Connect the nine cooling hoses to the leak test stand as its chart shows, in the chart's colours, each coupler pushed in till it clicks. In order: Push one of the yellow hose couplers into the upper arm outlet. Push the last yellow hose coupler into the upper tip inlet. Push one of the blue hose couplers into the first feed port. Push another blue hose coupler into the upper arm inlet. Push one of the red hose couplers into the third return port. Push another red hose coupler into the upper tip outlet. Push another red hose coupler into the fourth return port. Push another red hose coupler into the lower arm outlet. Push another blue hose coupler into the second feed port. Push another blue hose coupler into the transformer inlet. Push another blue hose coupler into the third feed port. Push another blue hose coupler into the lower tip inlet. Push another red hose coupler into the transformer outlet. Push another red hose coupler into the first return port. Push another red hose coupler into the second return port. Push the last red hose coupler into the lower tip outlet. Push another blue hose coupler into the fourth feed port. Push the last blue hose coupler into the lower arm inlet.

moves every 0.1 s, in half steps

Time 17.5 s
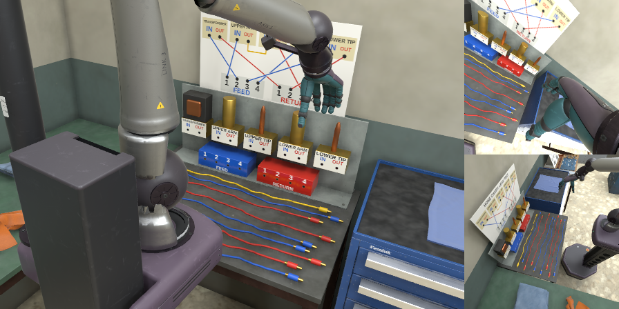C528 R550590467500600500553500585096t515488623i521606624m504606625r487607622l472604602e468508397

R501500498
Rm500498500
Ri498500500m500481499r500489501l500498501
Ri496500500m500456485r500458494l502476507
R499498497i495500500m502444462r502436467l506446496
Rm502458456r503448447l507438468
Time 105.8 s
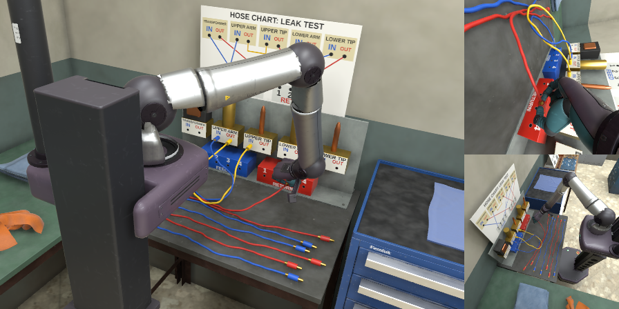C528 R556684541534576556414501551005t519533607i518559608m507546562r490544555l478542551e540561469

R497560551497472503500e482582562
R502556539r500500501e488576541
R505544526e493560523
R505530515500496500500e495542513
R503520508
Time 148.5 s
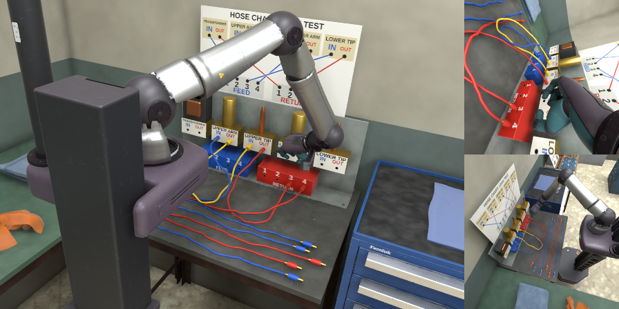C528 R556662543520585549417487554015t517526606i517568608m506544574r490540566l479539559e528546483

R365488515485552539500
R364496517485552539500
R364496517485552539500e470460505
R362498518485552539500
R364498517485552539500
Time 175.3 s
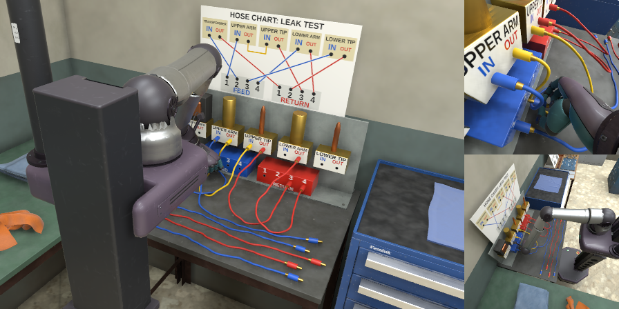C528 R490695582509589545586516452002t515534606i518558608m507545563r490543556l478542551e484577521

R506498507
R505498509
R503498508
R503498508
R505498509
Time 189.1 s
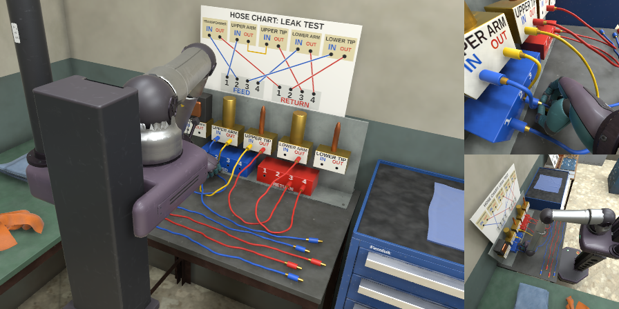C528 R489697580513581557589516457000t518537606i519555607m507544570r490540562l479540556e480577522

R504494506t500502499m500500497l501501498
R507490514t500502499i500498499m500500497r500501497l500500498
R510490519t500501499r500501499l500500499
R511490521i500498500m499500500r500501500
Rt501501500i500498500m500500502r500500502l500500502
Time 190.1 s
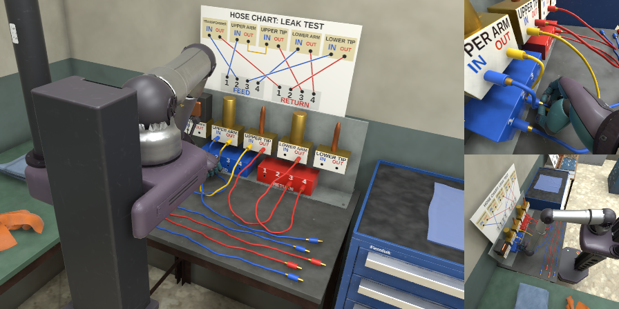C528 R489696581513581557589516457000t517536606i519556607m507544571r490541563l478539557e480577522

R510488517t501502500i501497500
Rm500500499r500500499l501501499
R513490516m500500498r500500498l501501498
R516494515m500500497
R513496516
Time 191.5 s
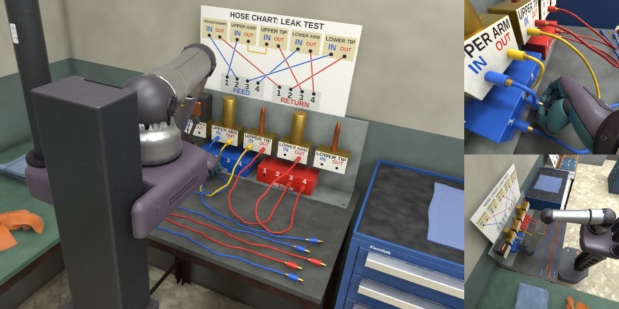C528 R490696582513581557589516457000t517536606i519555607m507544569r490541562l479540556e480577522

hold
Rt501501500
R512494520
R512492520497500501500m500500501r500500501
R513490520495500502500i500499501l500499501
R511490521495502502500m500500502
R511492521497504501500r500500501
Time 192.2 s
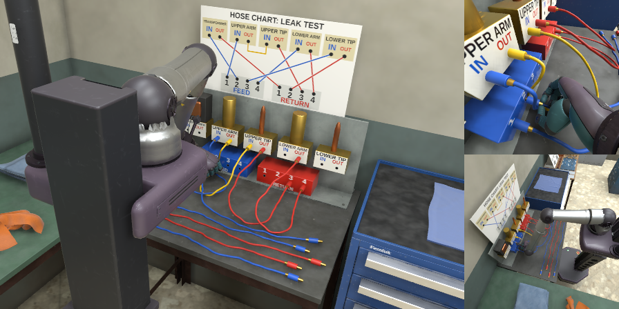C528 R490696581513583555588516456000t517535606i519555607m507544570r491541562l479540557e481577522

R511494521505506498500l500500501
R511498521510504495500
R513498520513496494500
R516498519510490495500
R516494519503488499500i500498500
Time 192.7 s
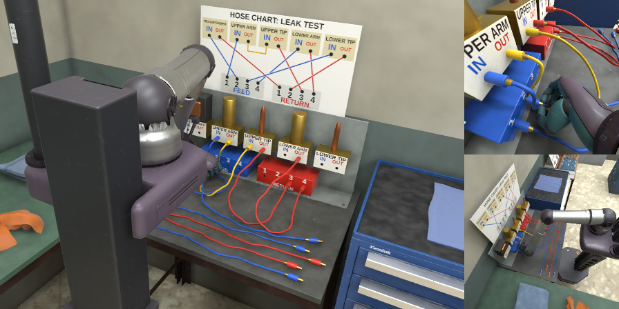C528 R490696582514580558588516456000t517535606i519556607m507543572r491541563l478539558e479578522

R516492519495490502500t501502499i500497500m500500499l501500499
R515490521492496503500m500500498r499500499
R513490522497502503500t501503499r499500498l500501498
R513492522500504500500m500500498
R511492521503504499500m500500498r500500498l500501498
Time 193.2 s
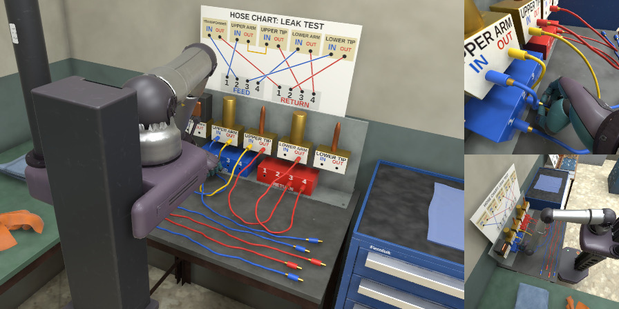C528 R490696582512582556589516457000t517535606i519555606m507544570r490541561l478540556e480577522

hold
hold
hold
R504496501500498500500t501502499i500498500
R505494504503496499500t501498500i500503501m499500502r500500502l500500501
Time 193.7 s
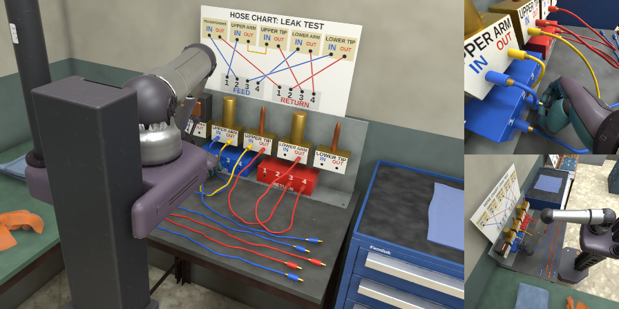C528 R490696582513582556589516457000t517535606i519555606m507544568r490541560l478540555e480577522

R504494500t501494501i499509501r500501503l500500502
R502494494503494499500t500491501i498512501r500500504
Rt500491501i498512502m500500502r500500504l500500502
R499498491m500500502l500500502
R495496490502502501500t500496500i500502500m500500504r500499503
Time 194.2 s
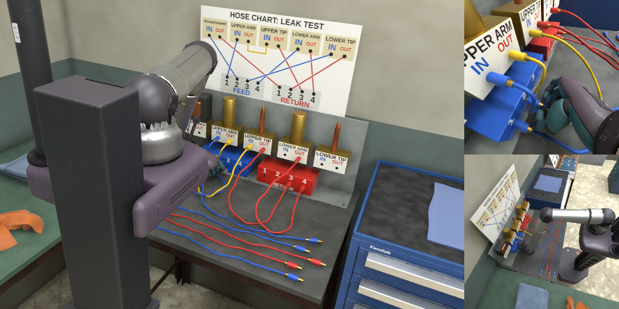C528 R490695581512581557590516459016t517525606i517569608m506543572r490541565l478540558e480575522

R495496490503506499500r500499503
R495496490t500499500i500499500l501499501
Rt500501500l501499501
Rt500502500
Rt500502500
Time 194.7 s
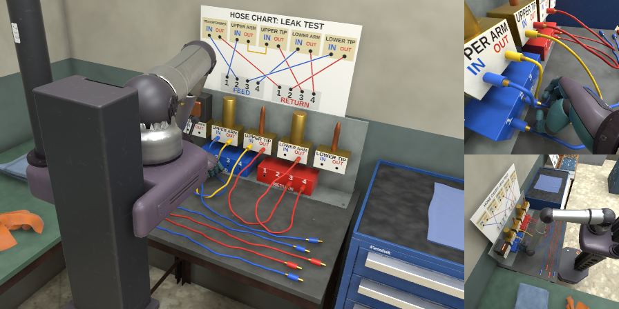C528 R489695580513581558589516457015t517525606i517568608m506543574r490540568l479539559e480575522

hold
Rr500500499
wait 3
R502502501t500510500i501490500
R501506503500502500500t500503499i500496499m500500499r500501498
Rt501503500i501496500m500500501r500500499
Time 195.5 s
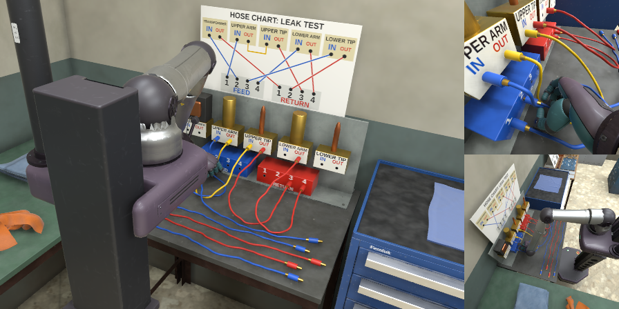C528 R489695580513581558589516457009t517530607i518564608m506543574r490540567l479539559e479576522

Rt501503500i500498499m500500501
Rt501504498i501492497m500500499r500500498l500500499
Rt500501500i500496500m500501500r500500501l500499500
Rt500503500i500497501r500500501l500500501
Rt500504500i499502501r500500501l500500501
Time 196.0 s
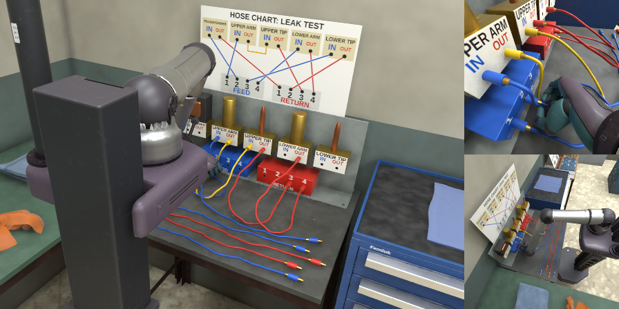C528 R489696581514581557589515457004t517532606i518558607m506544573r490540565l479539559e479576522

Rm500500501
Rt501505497i501494497m500499500r500500499l500500499
Rt501510494i502488494m500500497r500500497l501500497
Rt502515491i503485492m500500497
Rm500500497r500500497l501501497
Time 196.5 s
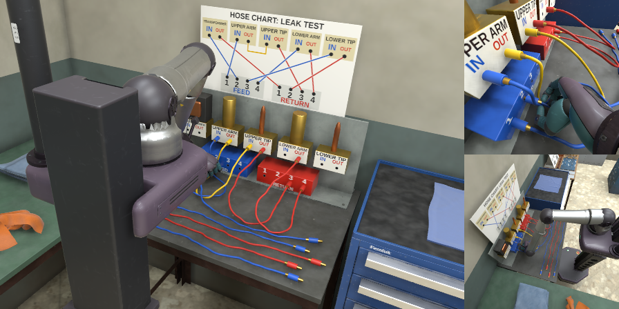C528 R489696581514581557589516457001t518534606i519556606m506544571r490540564l479539557e479576522

Rt501514493i502488494m500500497r500500497l501500498
Rt501512494i502489495m500500497l500500498
R506496507t501511494i501490495m500500497r500500497l500500498
R509494514t500501500i497500501m500499500r500500499l500500499
R512494518t501503500i497503501m500500506r500500506l500499504
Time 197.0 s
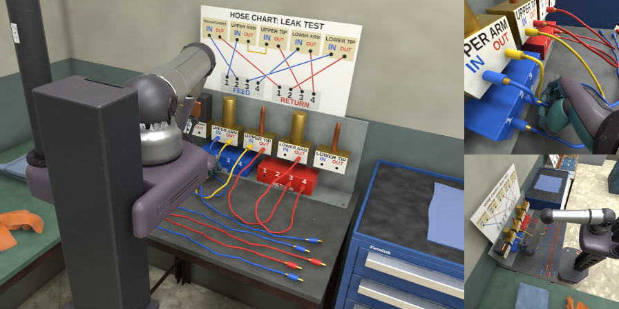C528 R489696581514581557589516457000t515534606i519554606m506543567r490540560l479540554e479577522

R512494518m500500505r500500508
R512494518t503503500i499503501m500500505
R512494518t504503500m500501505r499501504
Rt506503500i500499500m500501505l500500501
Rm500501505
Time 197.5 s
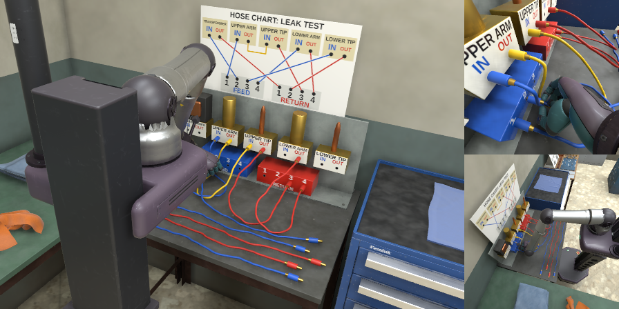C528 R489696582514581557589515457001t514536606i518559608m507543573r490541568l479539559e479577522

Rt507503500m499501505
R509494514
R511492515t508503500
Rt509503500i500498499r500500499
R515492512
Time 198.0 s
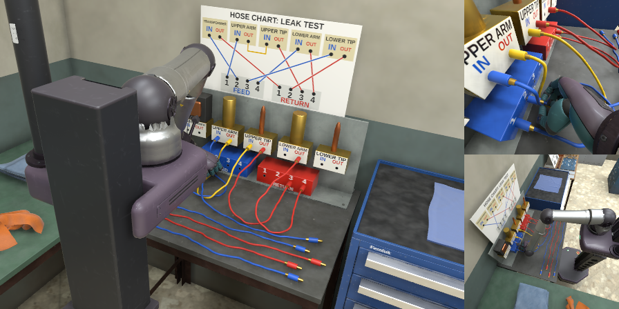C528 R489696582514581557589515457000t514536606i518559608m506543574r490541569l478539560e479577522

R516496513t510503500
Rt510503500m500501504r501500499
R514498514r501499498
Rt511503500i500497499
R511494515r500499498
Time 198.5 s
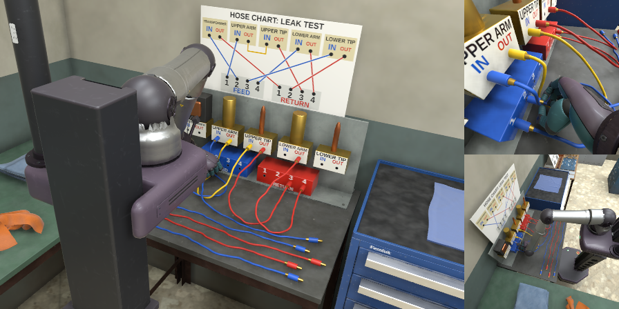C528 R490696582514581557589515457000t517536607i518558608m506543575r490540567l479539560e480577522

Rt510504499m500501503
Rt510504499
Rm500502502
Rt510505498i501497498
hold
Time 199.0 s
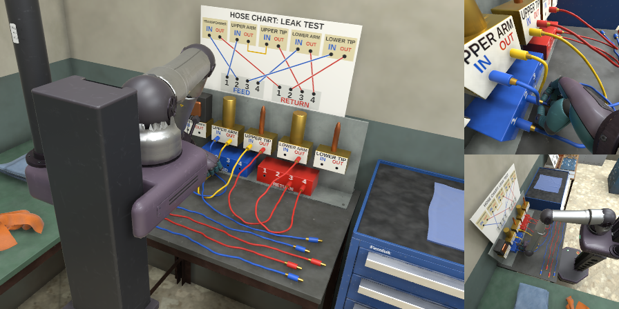C528 R490696583514581557589515457000t517535607i519558608m506544575r490540566l479539560e479577522

Rr499501500
R501498498500500500500t510502498i500500498m500501502
R504496500t511494501i499508498
R506494500502498501500t510492501i498510498r500500501
R509492499t508491501i498509499
R507496494502496501500t504493500i499504501
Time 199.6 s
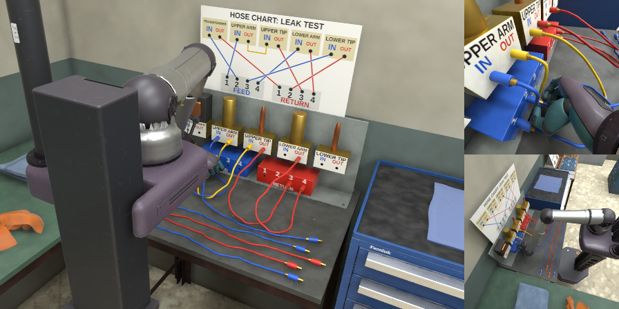C528 R490696583513581557589515457011t525529608i518566606m506544575r490540566l478539560e480577522

R503496493t500496499i500500502
R501498492502496501500t494499499m499500501
R497482490500496500500t492502499
R495460485498496499500t492502500m499500500
R491422479497494497500m500500499r501500500
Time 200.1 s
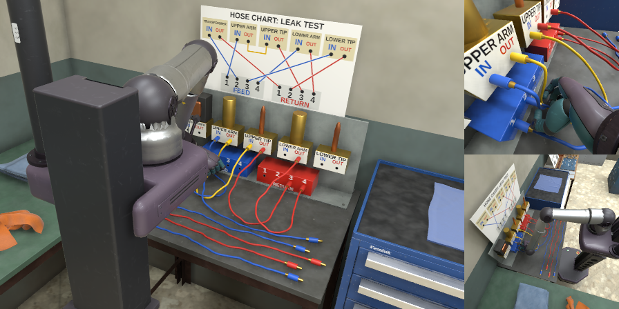C528 R490693582512581558590516460016t519525607i517568608m506544576r490540566l478539560e480574522

R489384472495490496500t497501500
R492354460491486494500
R499338448488480493500
R523358430478472489500m500500499r499500500
R553394414472460485500t501500500
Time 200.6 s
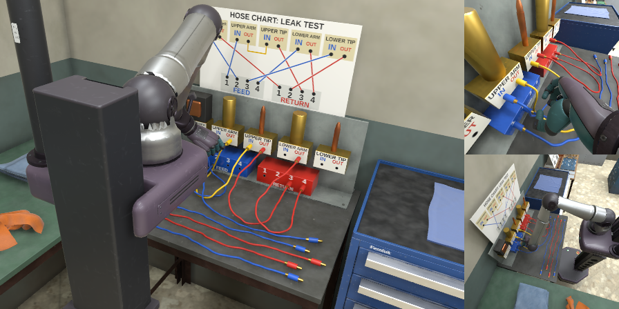C528 R489668574509584554594510469015t516526607i518568608m506544575r491540566l479539560e483548517

R582436401467452480500
R598468394463448479500
R605486393463446479500
R606494394461446478500
R606496394461446478500
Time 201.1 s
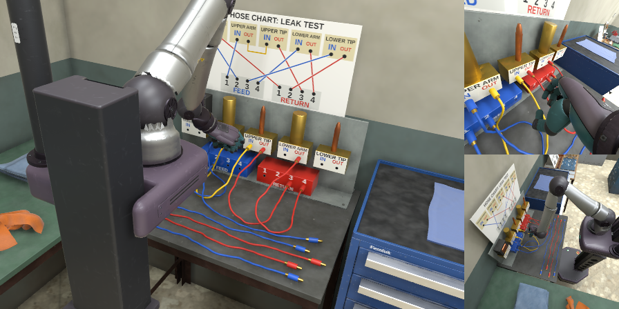C528 R506661554506593535600493502015t517526607i517568608m506544574r490540566l478539560e491533507

R607496392461446478500
R607498392461446478500
R607498392461446478500
R606500394463446479500
R605500393463446479500
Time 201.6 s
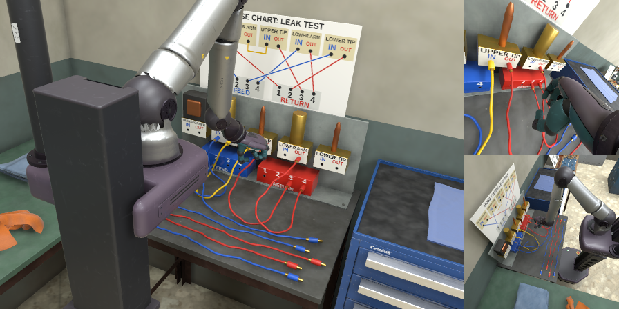C528 R527661534511599513590485540015t517526607i517568608m506544574r490540566l478539560e499528499

R605500393463446479500
R604500395461446478500
R602500394461444478500e561496444
R602502394461444478500
R603502392463444479500
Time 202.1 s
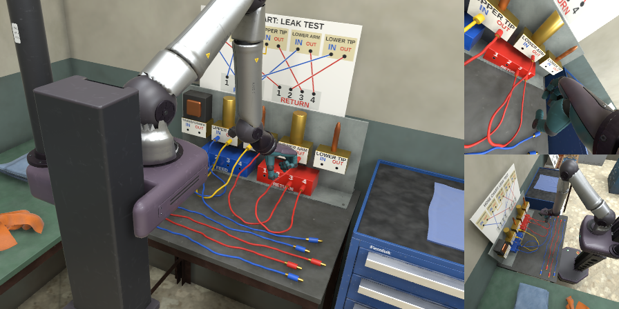C528 R547661513524597494567488573015t517526607i517568608m506544574r490540566l478539560e510526489

R603502392463446479500
R601510391463446479500
R600524393463446479500
R585562409469454481500
R563604432477466487500
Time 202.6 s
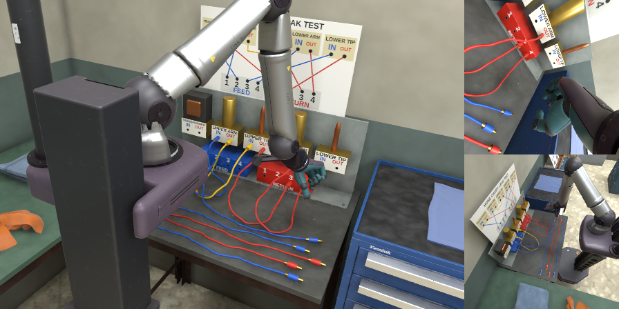C528 R567664492541589482536502593015t517526607i517568608m506544574r490540566l478539560e521530479

R535632460486480492500
R514634480493490495500
R504612491
R498584495
R497552497
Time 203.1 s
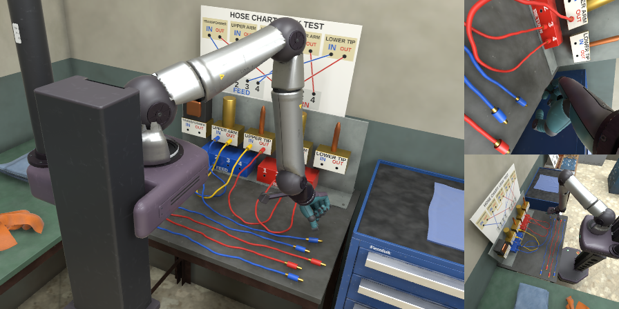C528 R572685487546587481528507596015t517526607i517568608m506544574r490540566l478539560e531552482

R496528499
hold
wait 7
R497500501
hold
hold
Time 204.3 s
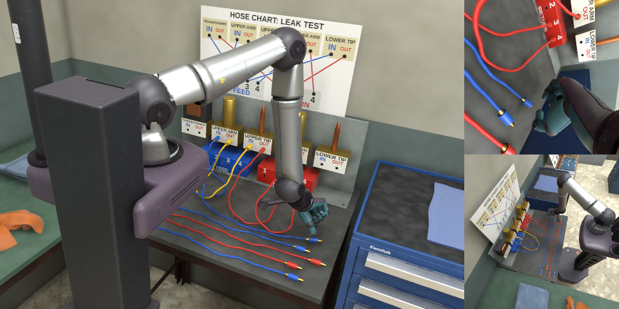C528 R572691487546587481528507596015t517526607i517568608m506544574r490540566l478539560e532556483

R498498499
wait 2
R496504499498496493500
R496512500498492484500
R493522502493486474500
R492530503492484465500
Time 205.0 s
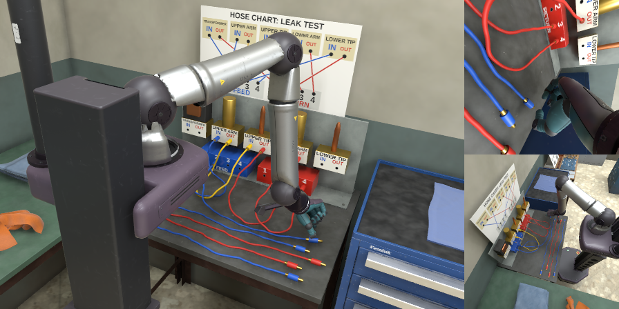C528 R572693488554582481524506597015t517526607i517568608m506544574r490540566l478539560e531560486

R491538501492482460500
R491542501491482462500
R492542499493486469500
R494538500494490476500
R496526499
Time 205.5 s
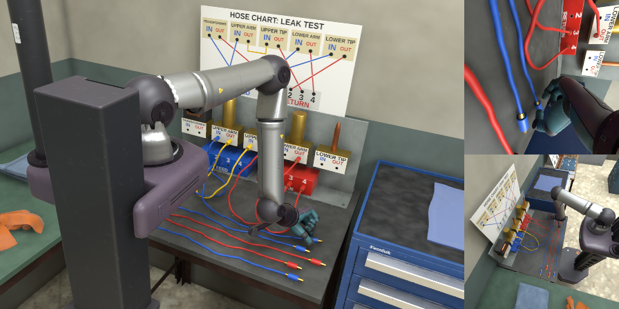C528 R571700488571568484516507598015t517526607i517568608m506544574r490540566l478539560e527575494

R498516499
hold
hold
hold
hold
R499500497509498499500t500505500i500495500
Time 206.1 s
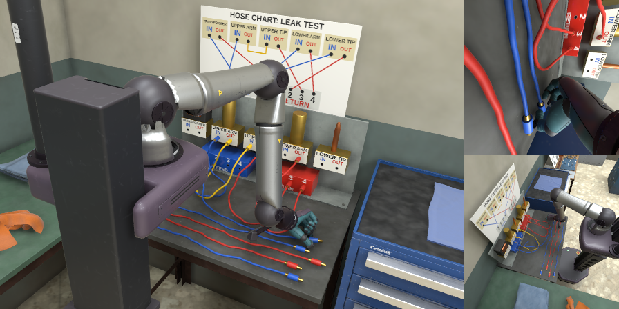C528 R571701488573567484515507599015t517526607i517568608m506544574r490540566l478539560e526579495

R497500497513498499500
R497500497513498499500i500495500
Ri501494500
R498500499t500502500
R498500499503500499500i501494500
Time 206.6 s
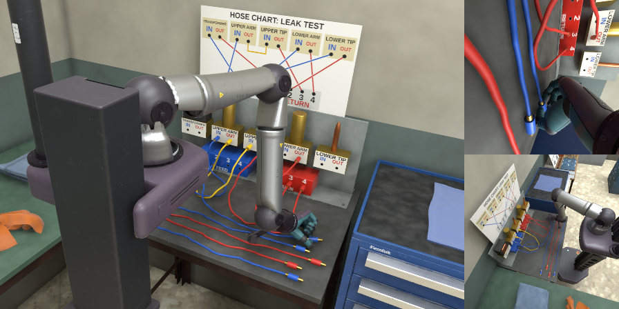C528 R571701488573567489515501599006t517531607i518561608m506544574r490540566l478539560e528581493

R499500497t500498499i500499499
Rt501505497i501493496m500500499r500500498l500501499
Rt502513493i503487492m500500497r500500497l501500497
Rt502519490i503483489l501501497
Rt501515492i501485491m500500497r500500497
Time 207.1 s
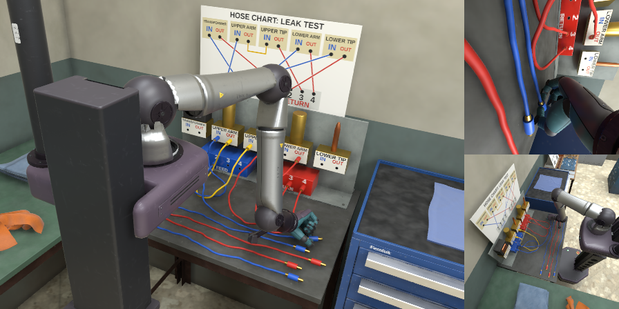C528 R571701489574566490515499599003t518533605i522558607m506544572r490540564l479539558e528580493

Rt502516492i499484490m501500497r500500497l501501497
Rm501500497
Ri502483488m500500497r500500497
Rt503512493i503486491m500500497r500501497l500500498
Rt502511494i503487492m500500497l500500498
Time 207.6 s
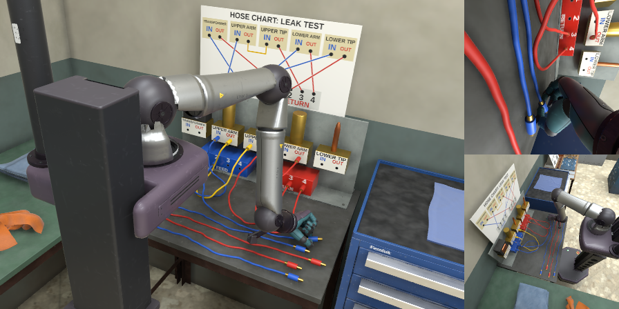C528 R571701488574567489515500599003t517533606i518559608m506544567r490540560l479540554e528581493

R500484500t502509495i502490494m500500497r500501497l500500498e503484497
R500462500500498500500t501505496i501492495m500500497l500501498
R501426498i502492495m500501498r500501498
R499394497500496500500m500501498
R499370497500494500500t500505497r500501499l500501499
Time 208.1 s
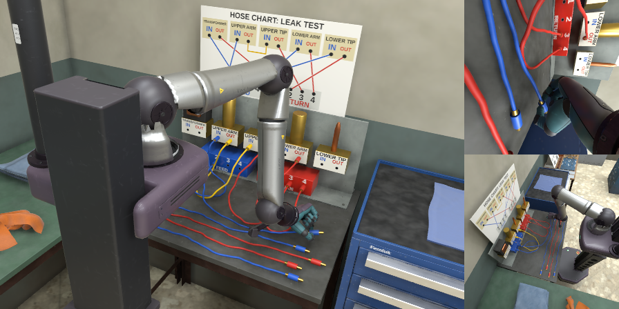C528 R571695488574567490514500599004t519533606i518559608m507544563r490542557l478541551e528573493

R498358499500494500500r499502499
R489356506499490502500t500508496i501490494
R476360518499488502500t501510495i502488493
R450386538499482502500t501512494i503486492
R426420561499476502500t501514492i503485490
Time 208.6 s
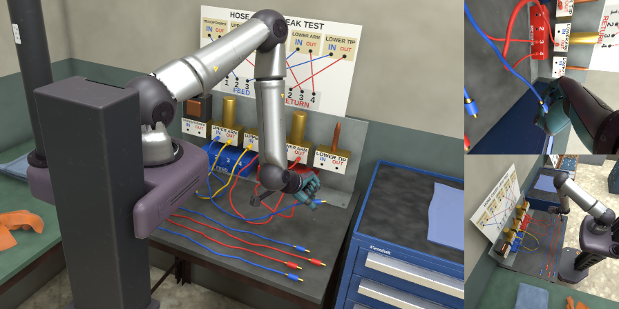C528 R568667491574567495506500600004t519533606i519559608m507545562r489543556l478542550e521546493

R406456579499470504500t501515491i503483489
R396478590499468504500t501513493i503486491e445464530
R392490593499466504500t500508496i502490494r500500499
R390496594499466504500t500504498i501493496
R392498595499466504500
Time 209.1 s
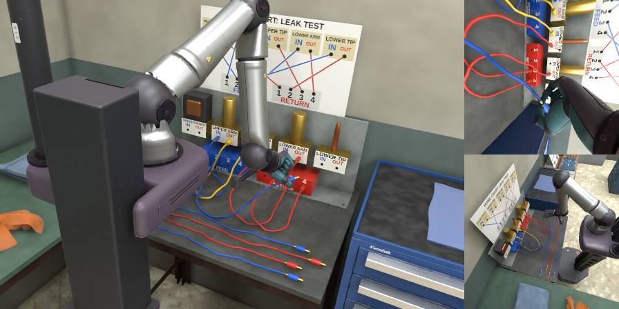C528 R550661509572569509486502599003t518534606i519558607m507545562r490543555l478542550e509538499

R389498596499466504500
R389498596499466504500
R389498596499466504500
R391498597499468504500
R392498595499468504500
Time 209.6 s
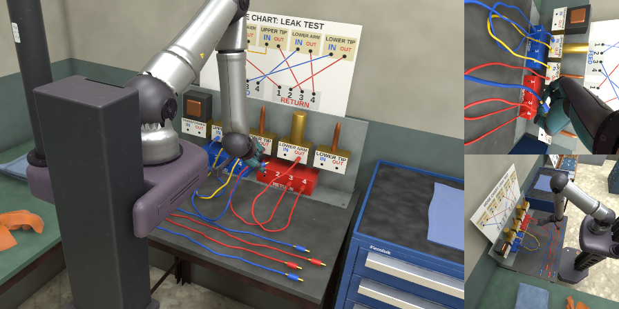C528 R529661528567571524464502593004t518533606i518559607m507545562r490543555l478542550e497535505

R392498595499466504500
R392498595499466504500t500505497r500500501
R391498597499466504500
R393498596499466504500
R393498597499466504500
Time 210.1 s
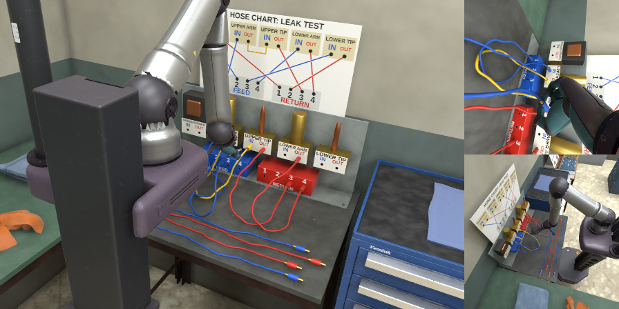C528 R508661548558572537444503583004t518533606i518559607m507545562r490543556l478542550e486533509

R393498596499468504500
R392498595498468506500
R392498595498468506500
R392498595499466504500
R393498596499466504500
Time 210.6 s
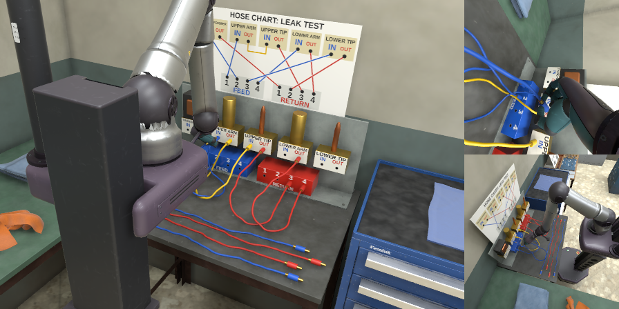C528 R487661568547574547428502569004t518533606i518559607m507545562r490543556l478542550e477533511

R393496596500466504500t501507496i502490495
R395496596500466504500t501509495i502488493e495524513
R397500597499468504500t501511494i502487492e502532516
R403508599499468504500t501513493i503485491e509546521
R421522598499472504500t502515492i503483490e516562526
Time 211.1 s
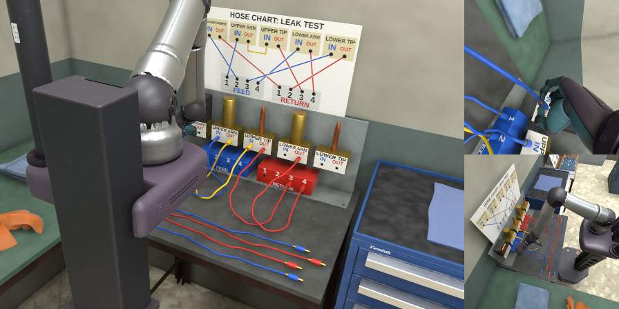C528 R466662588534576555414501551002t516534605i524557607m507545562r490543556l478542550e475538514

R445538590499478502500e523580528
R471546573499486502500i501484489e525578525
R491544550
R500534532
R503526519502498501500
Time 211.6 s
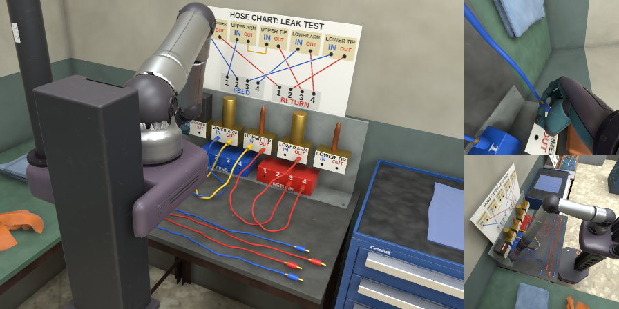C528 R459670602528577558409501542002t517534605i518558608m507545562r490543556l478542550e479551519

R505516510t503511494i503486491r500500499
Rt503507497i502490494r500501499
Rt502504499i501493496
hold
Rt501504498
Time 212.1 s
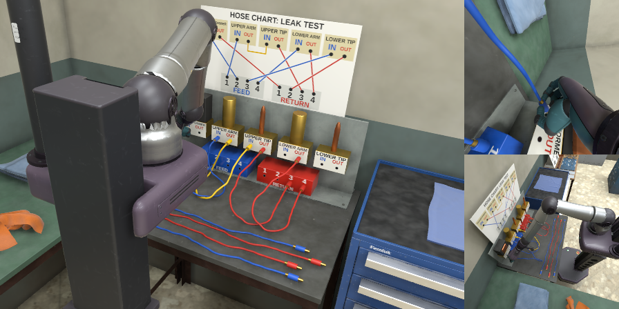C528 R459672604527576558409500542003t518534606i518559608m507545562r490544555l478542550e479554519

hold
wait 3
R502498494
hold
hold
hold
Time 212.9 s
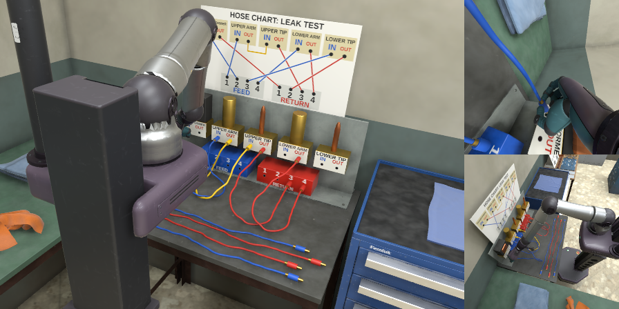C528 R459672603527576558409500542004t518533606i518559608m507545562r490544555l478542550e480554519

hold
R503502503494498504500
R507504509486496507500
R512504513
R513500511
R510500508t501507496i502490494r500499500
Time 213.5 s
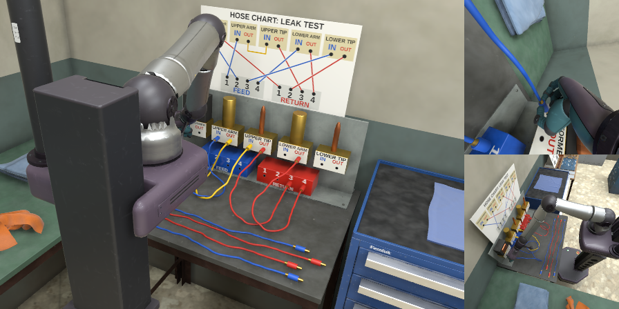C528 R460673605524580555408500540004t518533606i518559608m507545562r490544555l478542550e486557519

R504498506t501505497i502492495
R504498506i502492496
R504498506
R504496506i501492496
R505496504
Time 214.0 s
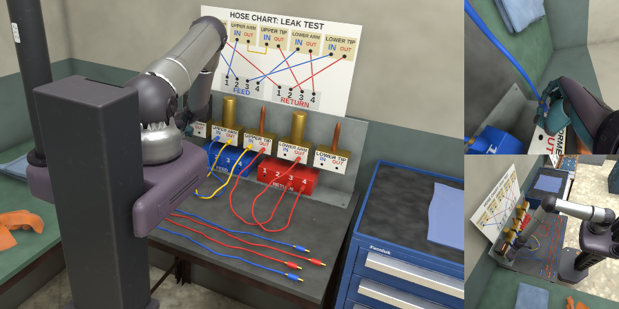C528 R461673607524581554408500540004t518533606i519559607m507545562r490543556l478542550e486558519

R503496503
R504496501
Rt500507497i502490495
Rt500509496i502489494
Rt500511494i502487492
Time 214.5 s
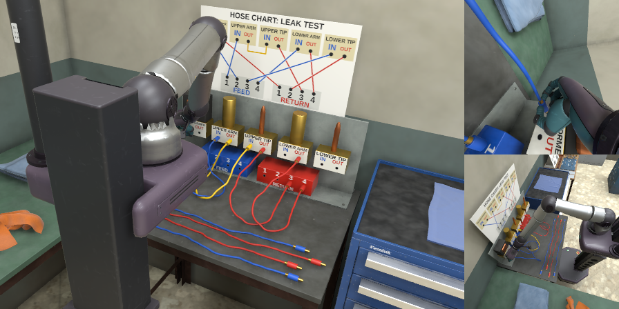C528 R461673607524581554408500540003t519533606i519558607m507545562r490543556l478542550e486559519

Rt500513493i502486491
Rt501514492i502484490
hold
Rt502514493i502484490
hold
